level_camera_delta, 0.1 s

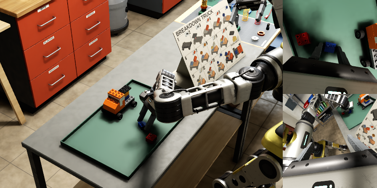R 411 819 1507, -38 48 -79, -71 40 58, 110. L 0 1127 1226, -40 89 -22, -48 0 88, 46. Base. Camera 1989, -1 62 78, 100 1 0

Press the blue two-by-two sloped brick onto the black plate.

R500500500 L500500500500500500472 B500500500
